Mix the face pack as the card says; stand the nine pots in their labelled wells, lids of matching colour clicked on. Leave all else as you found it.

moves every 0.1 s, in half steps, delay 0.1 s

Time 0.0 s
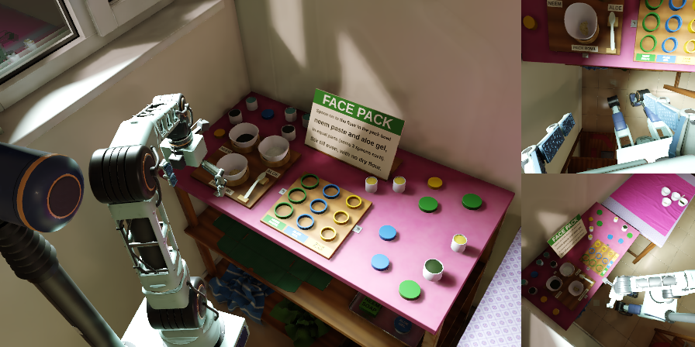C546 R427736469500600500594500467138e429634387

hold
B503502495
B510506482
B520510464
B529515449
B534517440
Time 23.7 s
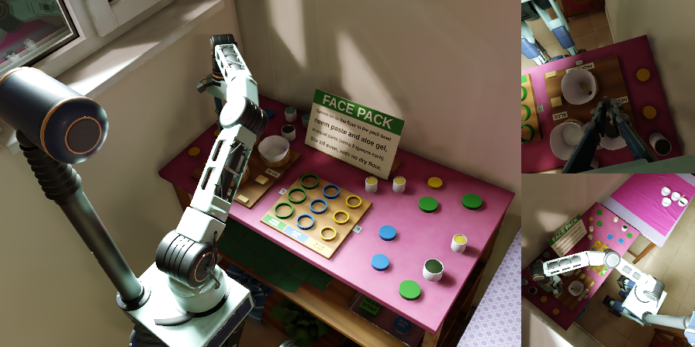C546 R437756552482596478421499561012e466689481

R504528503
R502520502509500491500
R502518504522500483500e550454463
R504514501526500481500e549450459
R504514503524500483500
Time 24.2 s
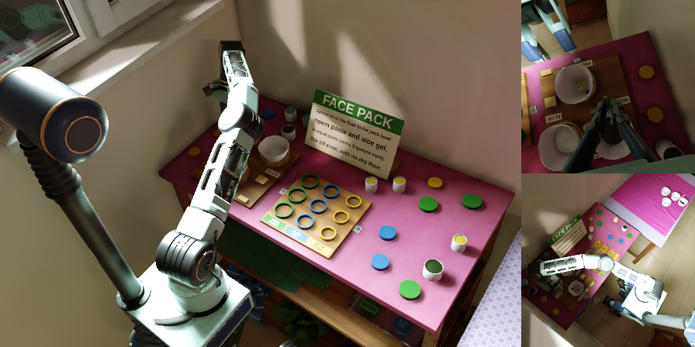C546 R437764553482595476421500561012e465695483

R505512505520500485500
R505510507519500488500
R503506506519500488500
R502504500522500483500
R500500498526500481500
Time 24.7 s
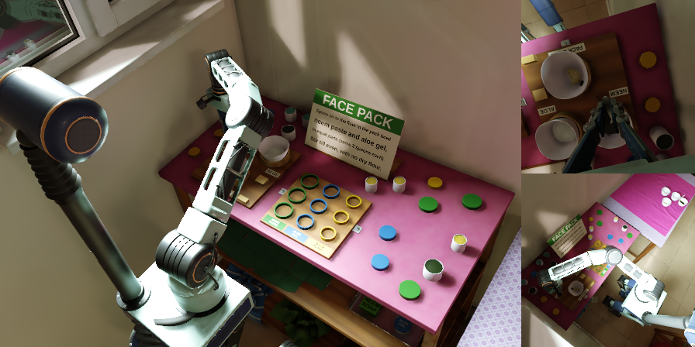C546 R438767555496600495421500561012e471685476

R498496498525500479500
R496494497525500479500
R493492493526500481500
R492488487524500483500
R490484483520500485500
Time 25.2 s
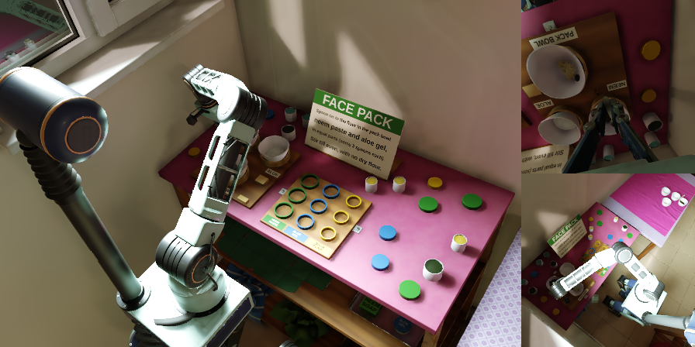C546 R437766553515597519421500561012e468670467

R483484480513500490500e483468478
R481488478507500493500e488478483
R488494485
R495498495
hold
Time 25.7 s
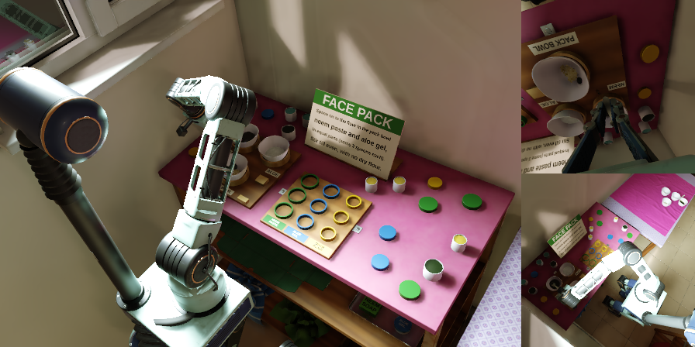C546 R434763548524592531421500561012e464662461

hold
hold
hold
hold
hold
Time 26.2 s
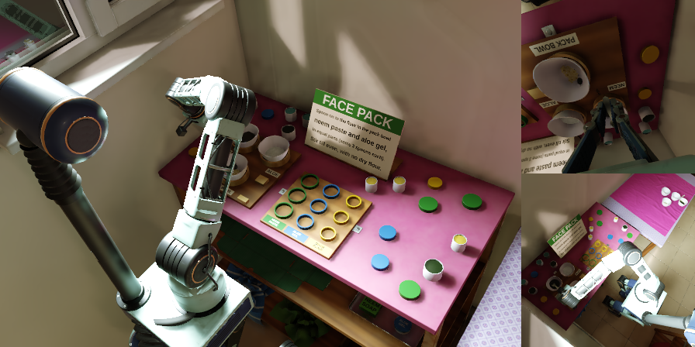C546 R434763548523592530421500561012e464662461

hold
hold
hold
hold
hold
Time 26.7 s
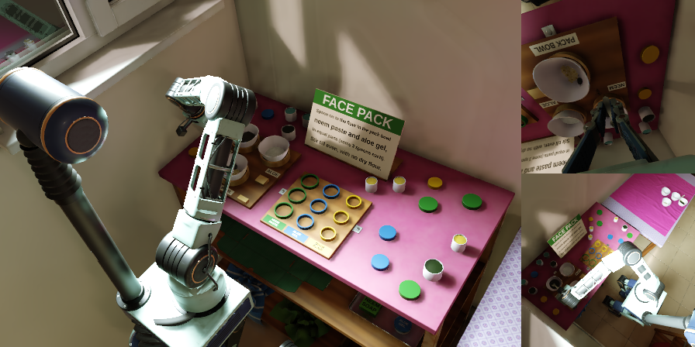C546 R434763548523592530421500561012e464662461

hold
hold
hold
hold
hold
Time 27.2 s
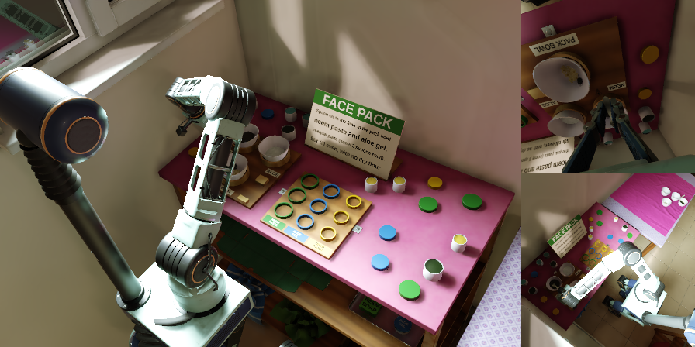C546 R434763548523592530421500561012e464662461

hold
hold
hold
hold
hold
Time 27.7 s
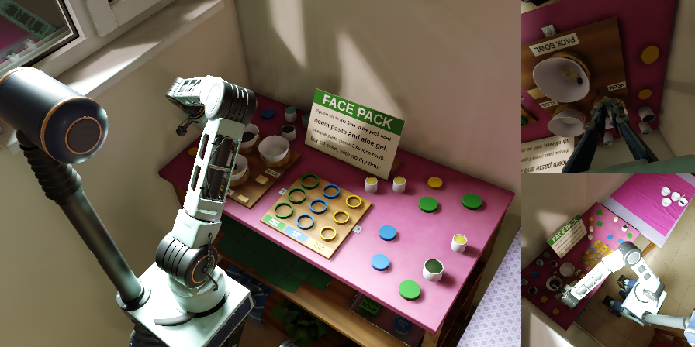C546 R434763548523592530421500561012e464662461

R497496476498500502500
R492494451496500502500
R486488425495500505500
R480490408491500507500
R481488398489500507500e509464442
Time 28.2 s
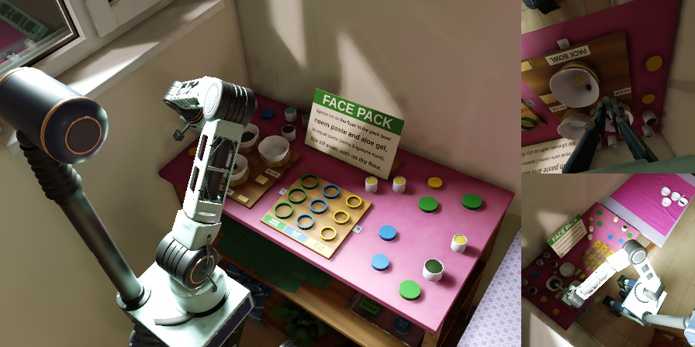C546 R432761539522593528421500561012e464657455

R481488400487500508500
R484490405483500510500
R485490417481500512500
R493488446476500517500
R501488478471500522500
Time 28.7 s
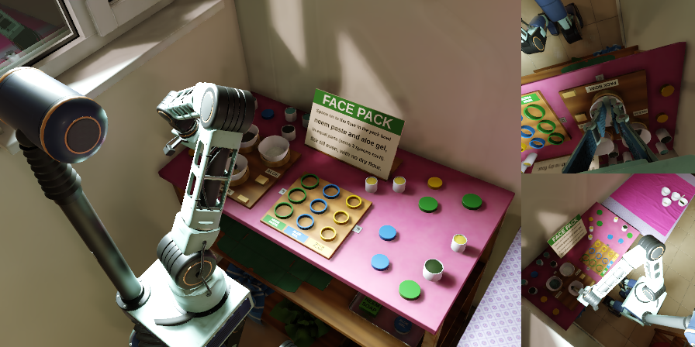C546 R428758513513597518421500561012e466648440

R506492499469502524500
R507492509471500524500
R510494513471500522500
R512496517471500522500
R512498519471500522500
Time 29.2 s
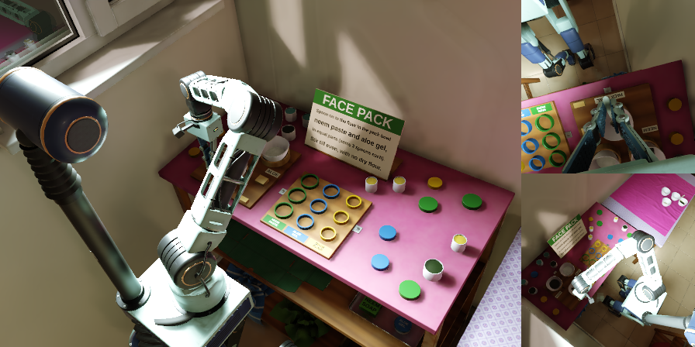C546 R429755512493599491421500561012e479660447

R514502518473500522500
R514508518473500522500
R514514518473500522500
R514516518474500519500
R512516517478500515500
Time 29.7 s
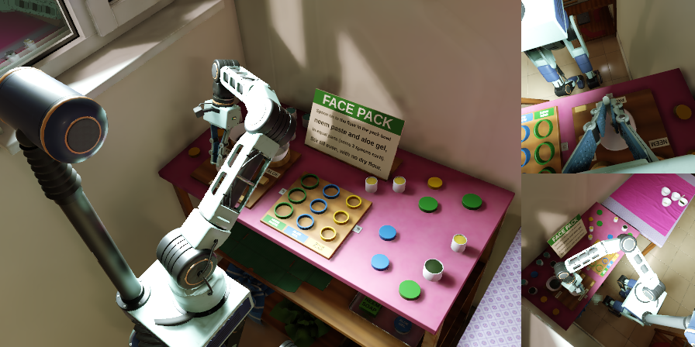C546 R433756517472589465421500561012e485678461

R505510509487500510500
hold
hold
R500500500502500498500
hold
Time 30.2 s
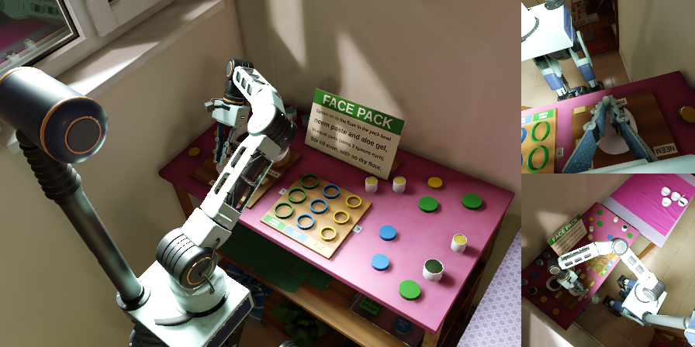C546 R434759519466583455421500561012e484686467

hold
hold
hold
hold
hold
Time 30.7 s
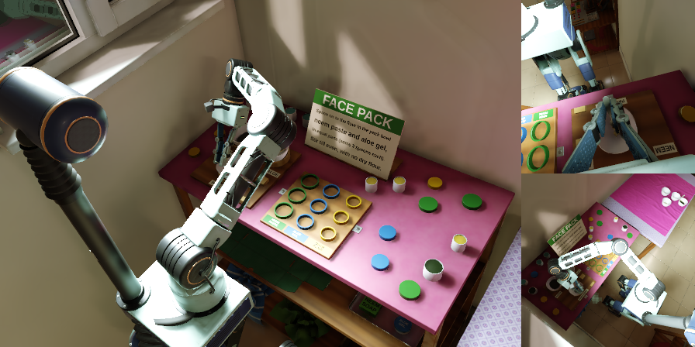C546 R435759519466583456421500561012e484686467

hold
hold
hold
hold
hold
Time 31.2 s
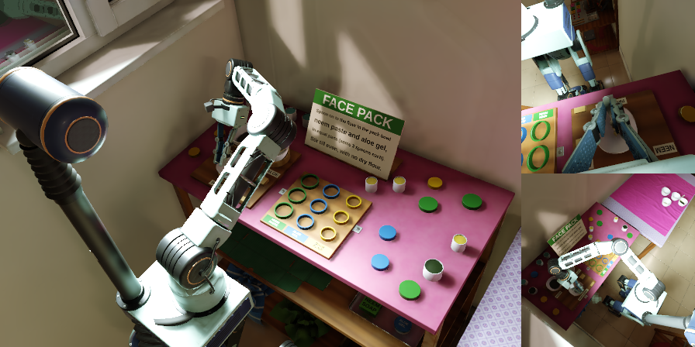C546 R434759519466583456421500561012e484686467

hold
hold
hold
hold
hold
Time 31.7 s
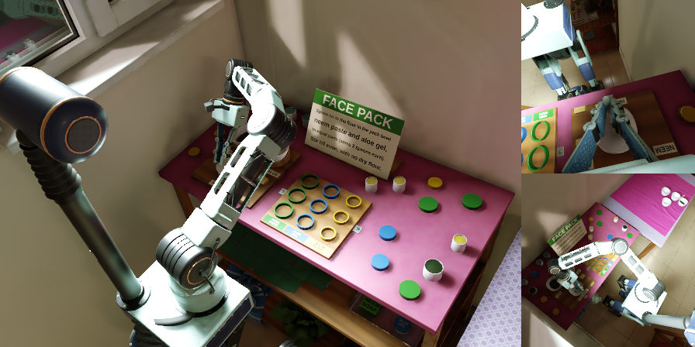C546 R434759519466583456421500561012e484686467

hold
hold
hold
hold
hold
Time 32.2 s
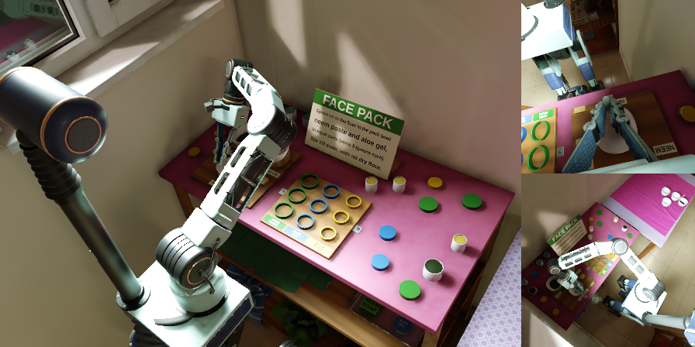C546 R434759519466583456421500561012e484686467

R500500498
R497500494
R495500495
R495498495
R495496493502500500500e507498493
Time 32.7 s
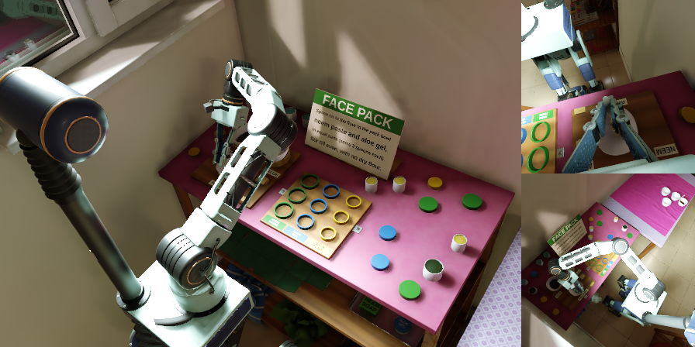C546 R434759519466583456421500561012e485686467

R495494491504500498500
R495492491503500496500
R493488491507500495500
R491486489511500493500
R490484487517500488500
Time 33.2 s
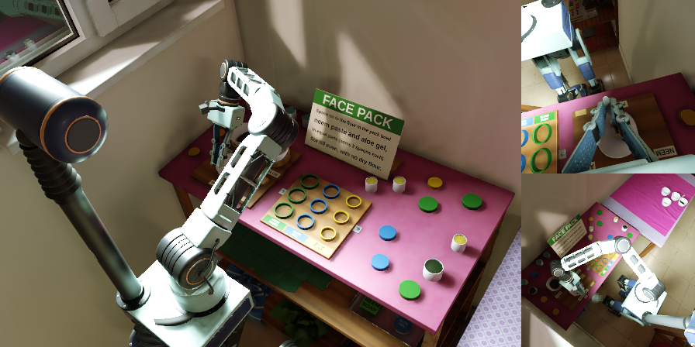C546 R432757516468586459421500561012e486682463

R490482487520500483500
R490480487524500481500
R491478495527500478500
R495478507527500478500
R505484540522500483500
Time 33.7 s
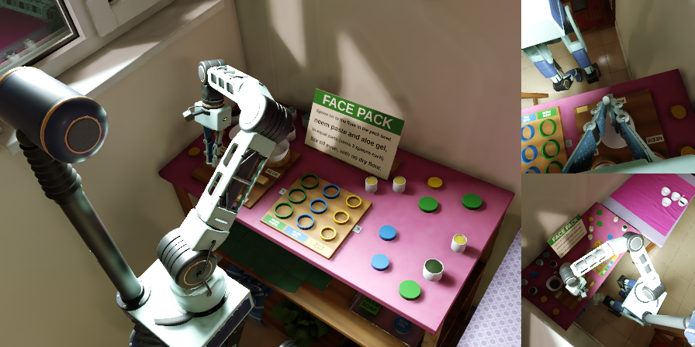C546 R430752513483596478421500561012e482667452

R514492573515500490500
R519500596507500495500
R522502606506500497500
R522504608e475556574
R524508604498500502500e470568579
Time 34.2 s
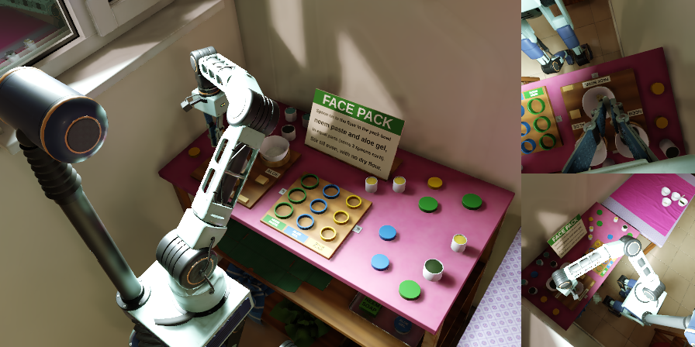C546 R433750533492599490421500561012e475668460

R520522576489500507500e471574572
R514534543482500514500
R513540523476500519500
R510540517475500521500
R505536509482500514500
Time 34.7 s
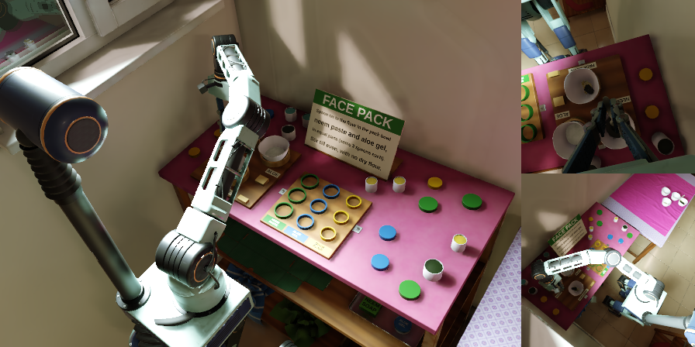C546 R438756550482596477421500561012e467689480

R502530504
R502520502509500491500
R502518502522500483500
R504514501526500481500
R504514503524500483500
